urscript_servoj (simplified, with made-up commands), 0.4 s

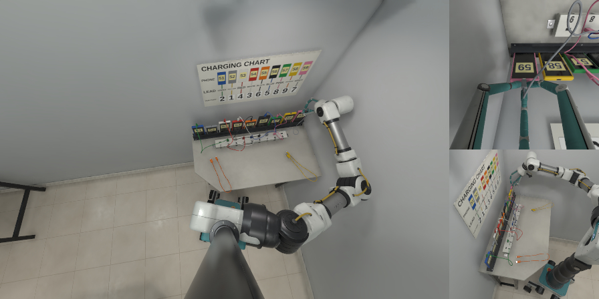R joints 60 55 -51 91 67 -71 -51, 742 -374 186, 50 18 -85, 11 96 26, 10, tips 0 -13 199, 10 6 199, -8 5 197. Torso joints 429. Base. Camera 38 1 1078, 35 8 -93, 20 -98 -1
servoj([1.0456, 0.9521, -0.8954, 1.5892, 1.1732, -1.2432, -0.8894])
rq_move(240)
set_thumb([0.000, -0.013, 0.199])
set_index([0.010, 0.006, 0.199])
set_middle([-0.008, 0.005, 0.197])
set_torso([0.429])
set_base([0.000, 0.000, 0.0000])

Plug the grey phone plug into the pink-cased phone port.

servoj([0.9701, 1.0051, -0.8615, 1.6565, 1.1587, -1.1212, -0.8749])
rq_move(255)
set_thumb([0.000, -0.010, 0.198])
set_index([0.007, 0.002, 0.197])
set_middle([-0.009, 0.005, 0.197])
set_base([0.000, 0.000, -0.0003])
